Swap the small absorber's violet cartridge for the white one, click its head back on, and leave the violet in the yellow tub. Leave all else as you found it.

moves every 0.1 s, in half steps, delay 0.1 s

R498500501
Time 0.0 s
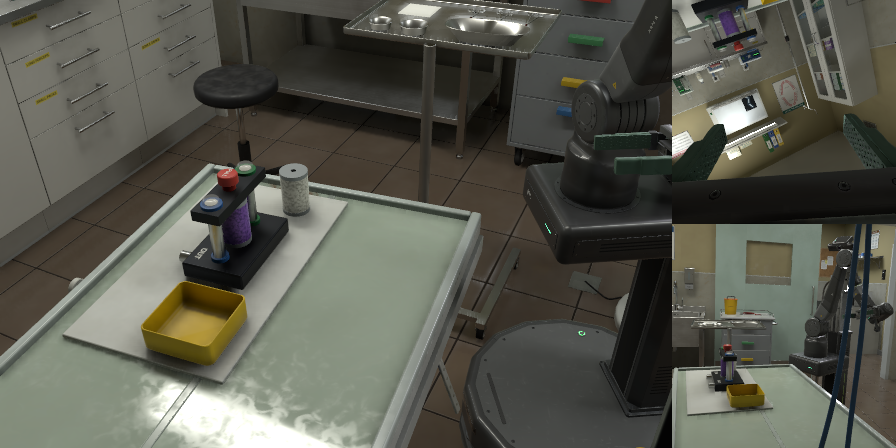C535 R586615452401507511488476404110e635544506

R492500505496502501500
R480500510489506502495
R468502516482512502500
R457504521476516504491
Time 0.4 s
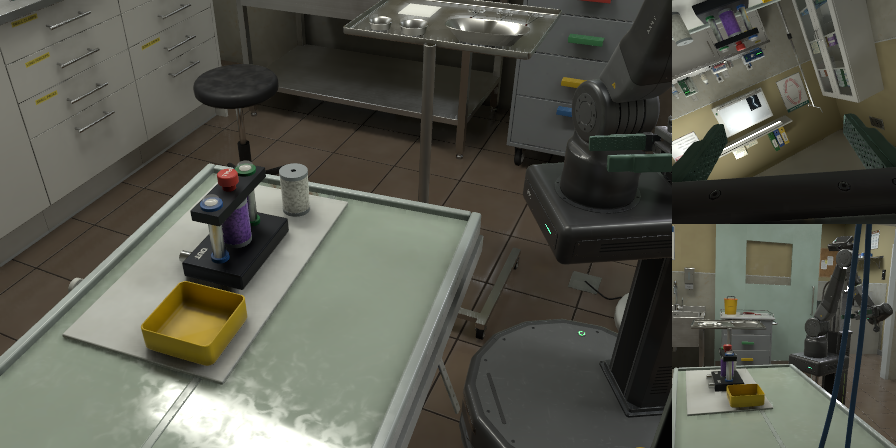C535 R583615453401506513485470406109e634544506

R449506524472518504500
R444506524469520504496
R444506524469520504500
R447506525470520505497
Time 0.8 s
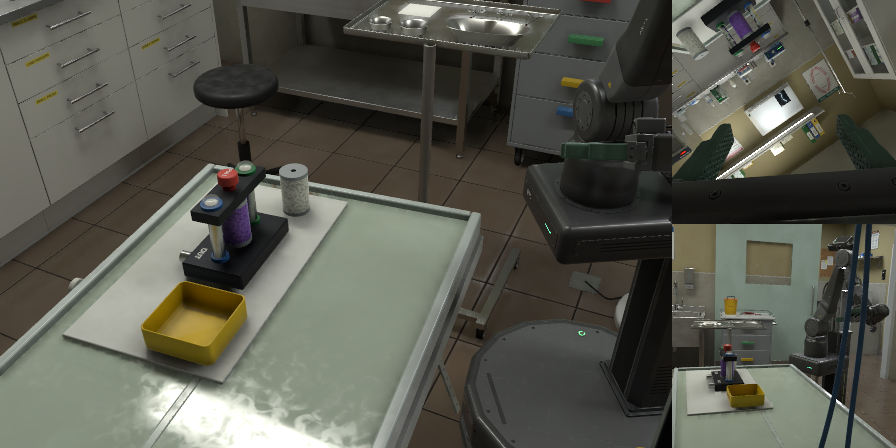C535 R572616458404508526474450417097e629544504

R448506527470520505500
R447506525467520505496
R447506525467520505500
R447508525470520505497
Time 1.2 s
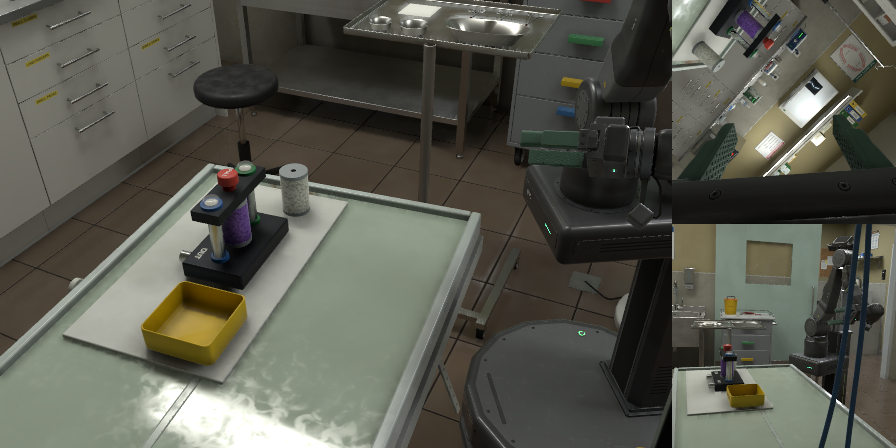C535 R561618463408512538465432436090e624545502

R447508525470518505500
R446506523470518505496
R449506524469520504500
R449508524469520504496
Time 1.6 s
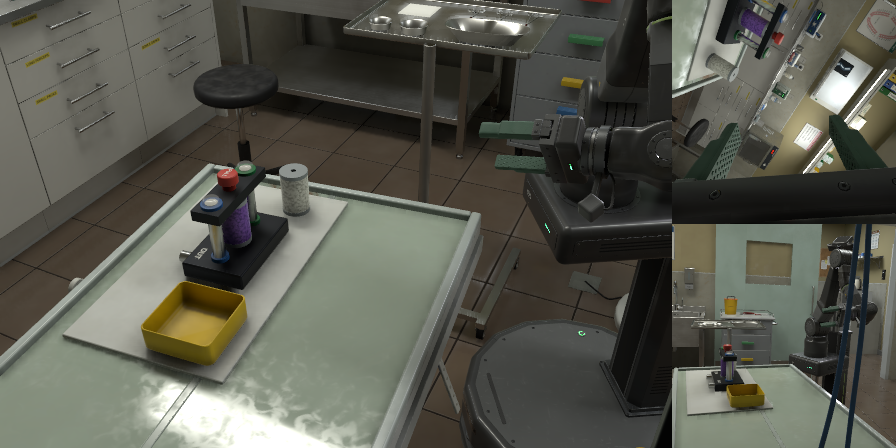C535 R549620468414518548460418459083e618545502

R448508522470520505500
R449508524470520505496
R449508521467518505500
R449508521467518505497
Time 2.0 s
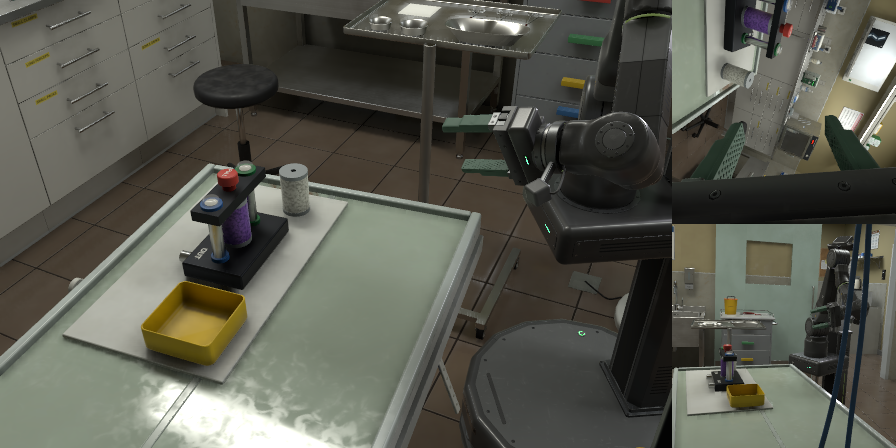C535 R538622473421527555459410485075e612546502

R448508522470520505500
R448508522470520505496
R449508521470518505500
R450508523469518504497
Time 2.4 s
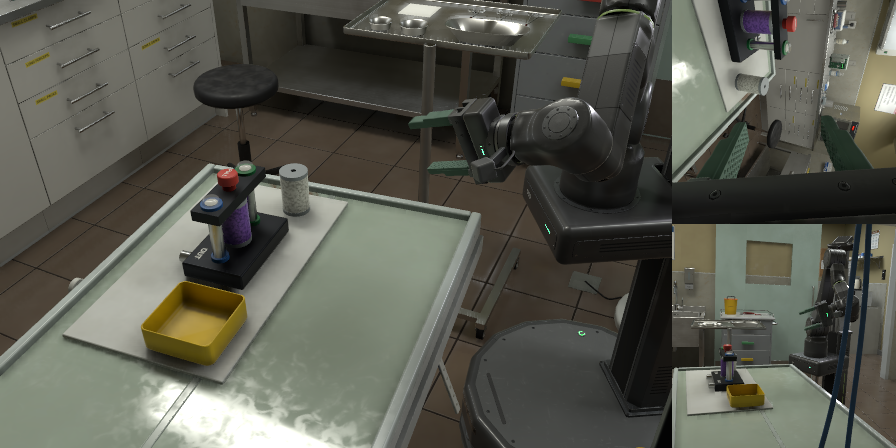C535 R527623477428537559463408513068e606546504

R449510521469520504500
R449508521468520506496
R450508518468520506500
R451508520470520505496
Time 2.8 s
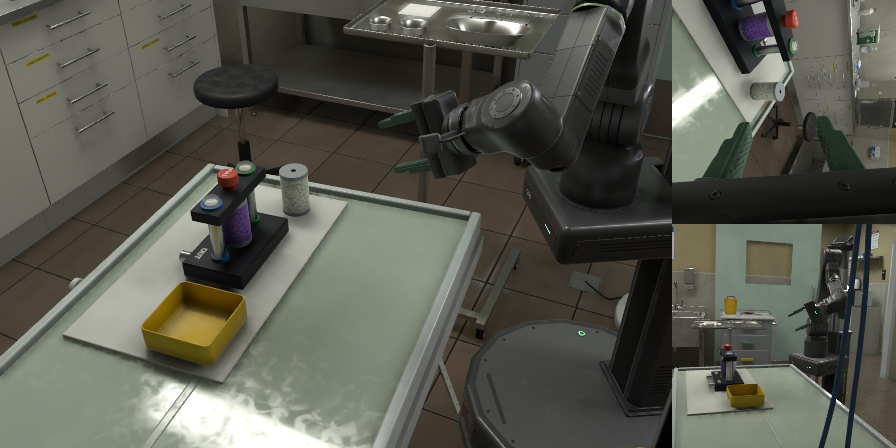C535 R515626481436549559470413539061e601547506

R450508518470518505500
R448508519468518506497
R448508519467520505500
R450508518469520504497
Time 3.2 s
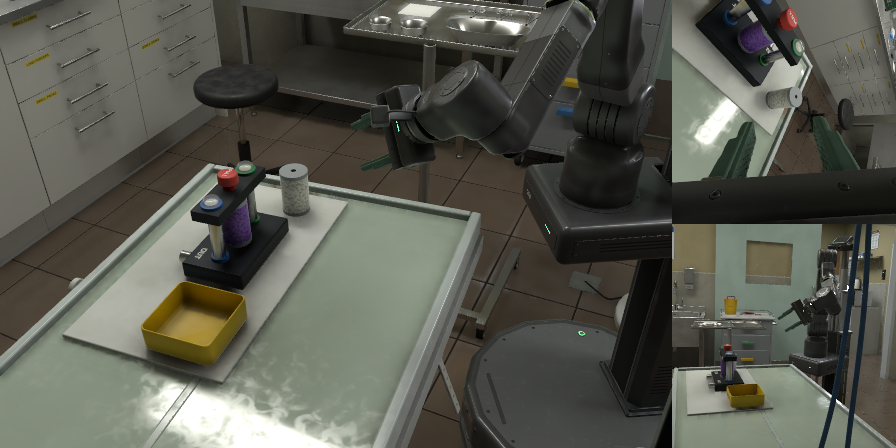C535 R504628485442560556481424562054e595547507

R450508518470518505500
R450508518470518505500
R448508519468520506500
R448508519468520506500
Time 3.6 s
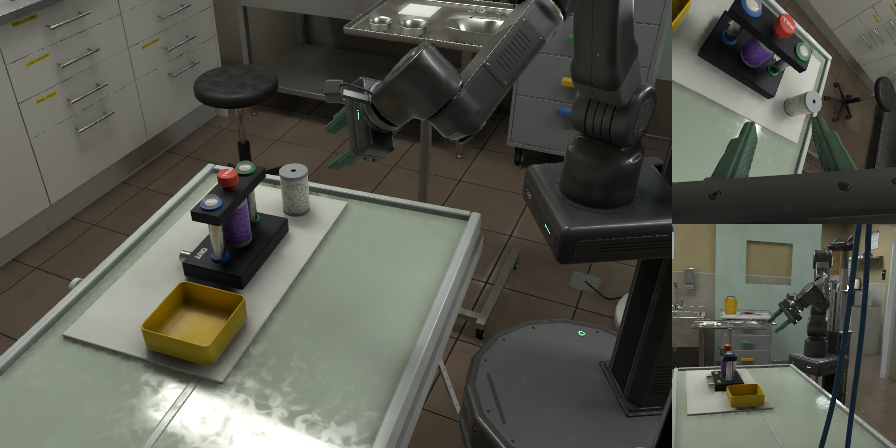C535 R493630489448570549494440580051e589549509

R450508518470520505500
R449508517469518504500
R449508517467518505500
R450508518468520506500
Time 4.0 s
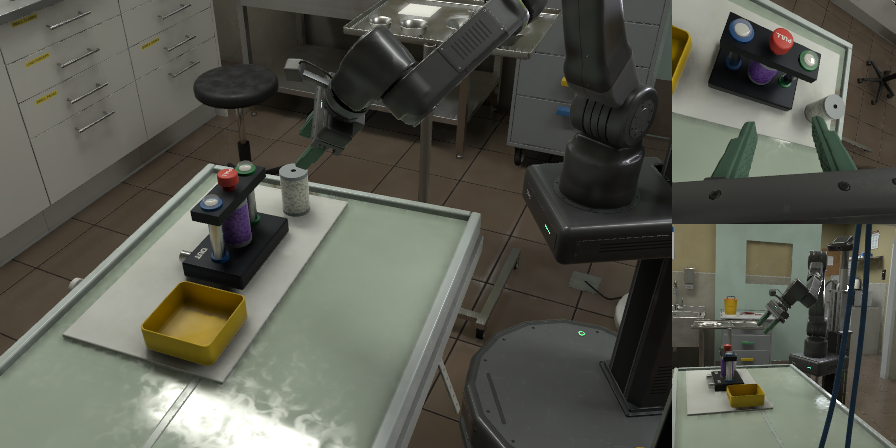C535 R481632492452579538509461592051e583550511

R449508517470520505500
R449508517470520505500
R449508517470518505500
R452506517470518505500
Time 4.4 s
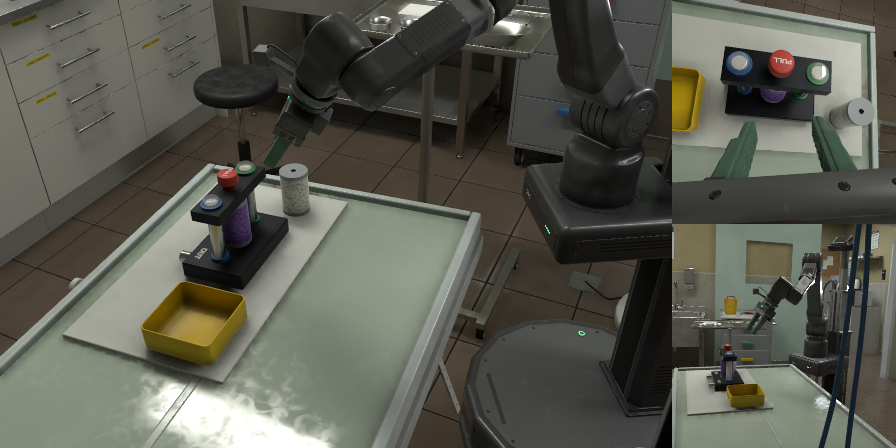C535 R469635496454584527525483595051e576553514

R461504513474516505500
R472504509483510504500
R484500505491506501500
R495498503496502501500
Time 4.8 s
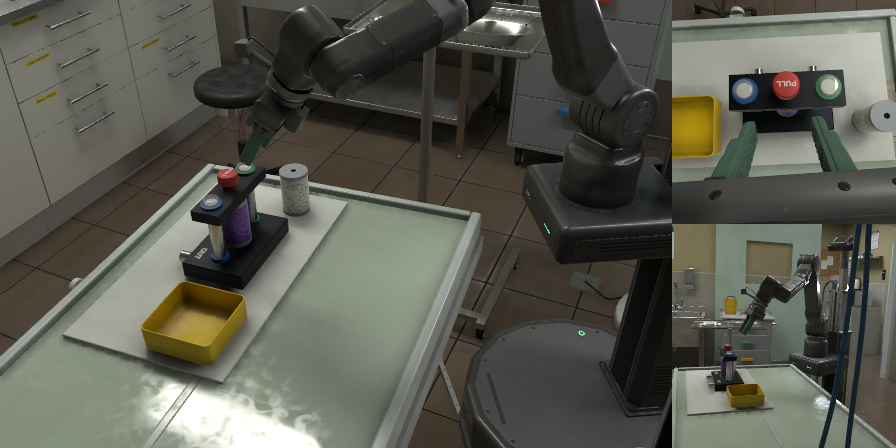C535 R461636498453587518534499594051e571555516

hold
hold
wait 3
R504496502
hold
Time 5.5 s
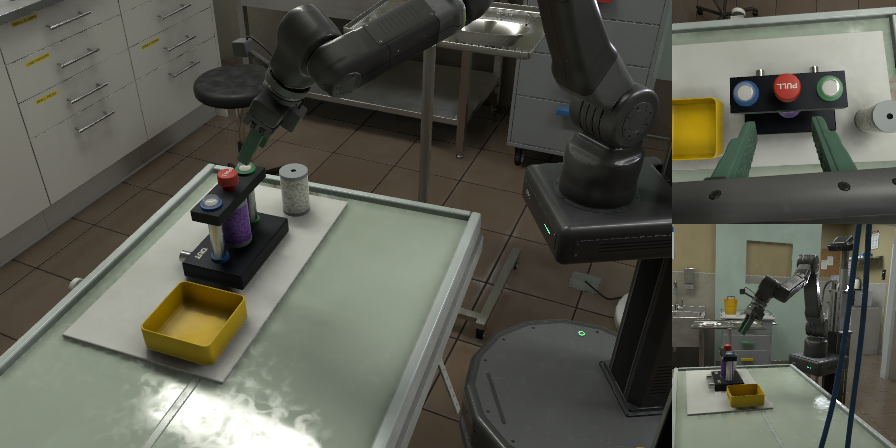C535 R461636498453587517535500594051e570556516

R504498502
hold
hold
R493510507
R480524513
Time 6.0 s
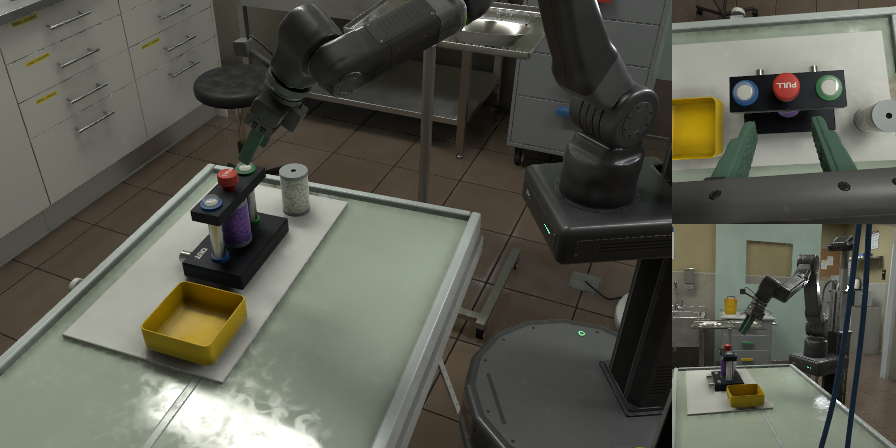C535 R461636498453587517535500594051e571555516

R467538519
R460546523
R464544521
R470538517
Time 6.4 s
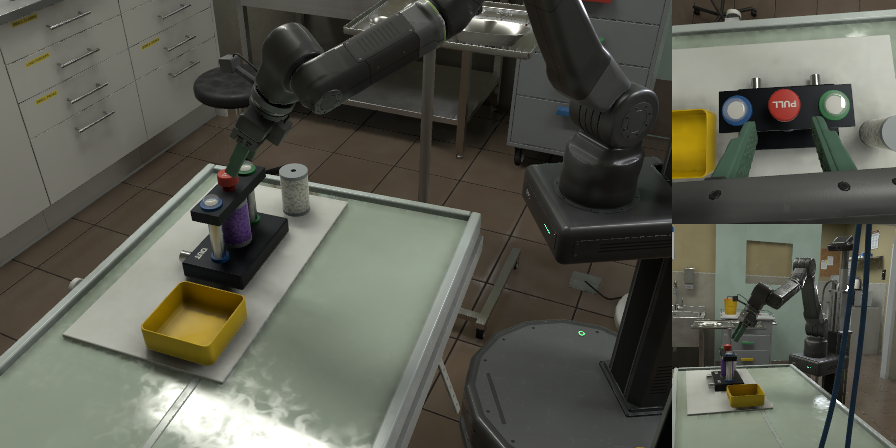C535 R453645502454587517535500594051e564560516

R479532511
R482530509
R485526510
R488524508
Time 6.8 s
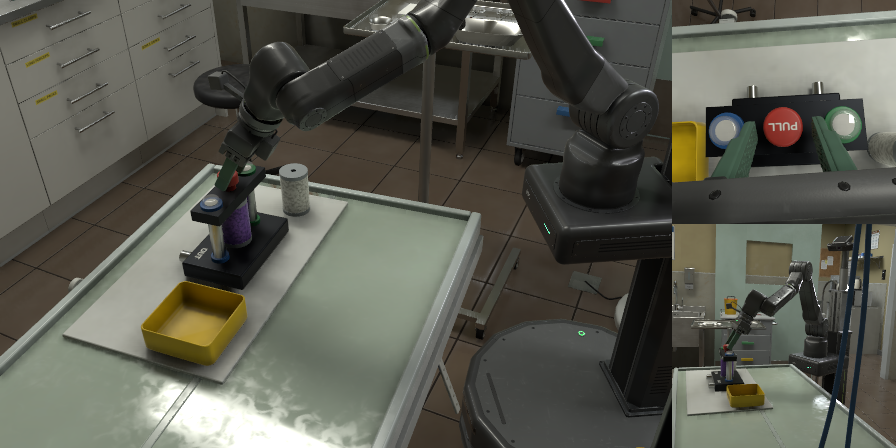C535 R448652504454587517535500594051e558565515

hold
R501502502
hold
R501498502500500500460
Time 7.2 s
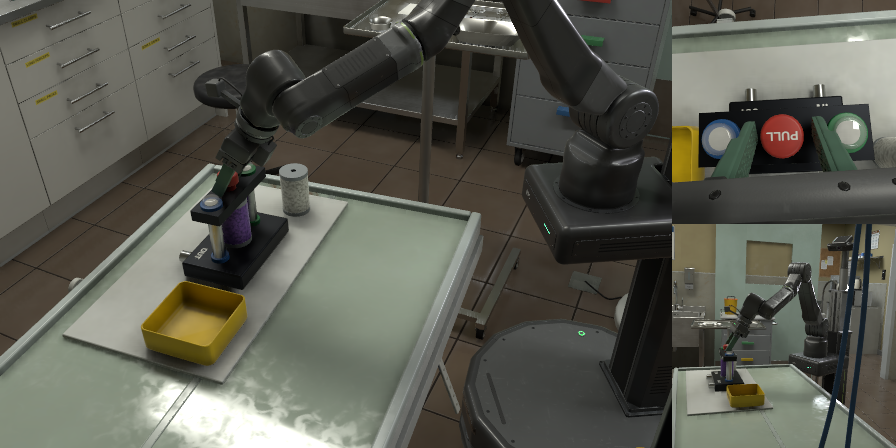C535 R447655505453587517535500594051e556567515

R501498502500500500460
R503500501500500500460
hold
R501498502
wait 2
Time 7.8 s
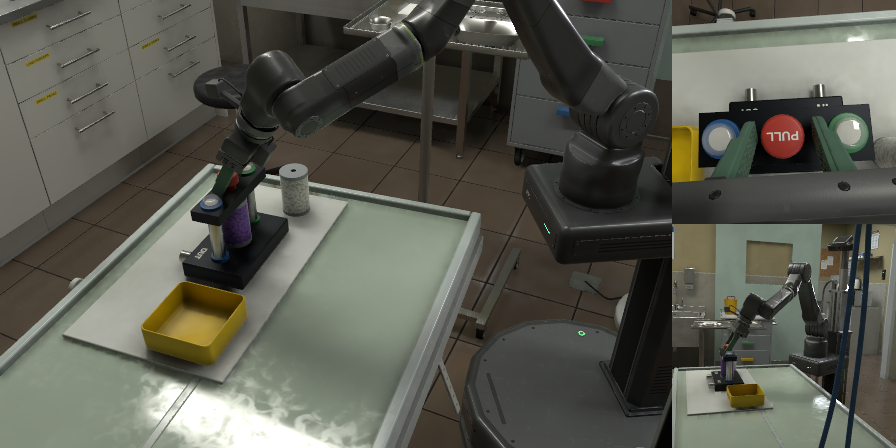C535 R447655505453587517535500594047e556567515

R504498502500500500463
hold
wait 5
R504484502
R504470502
